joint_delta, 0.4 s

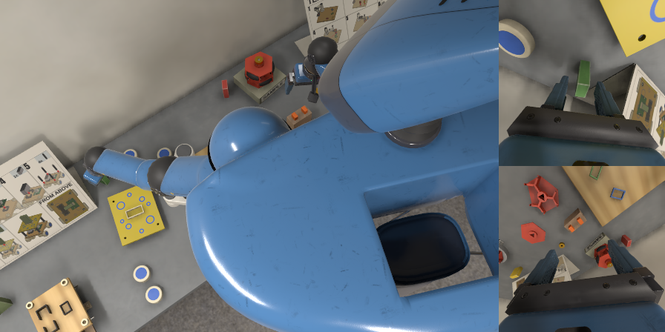R joints -26 15 108 0 -110 31, 498 -14 265, 20 10 -97, 9 99 12, 94. L joints 51 37 30 0 -44 1, 466 696 55, 24 31 -92, -78 62 0, 50. Torso joints 819. Base. Camera -225 252 1400, 41 -4 -91, -21 -98 -5

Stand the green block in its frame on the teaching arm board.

L500503494500504500450 B500500500
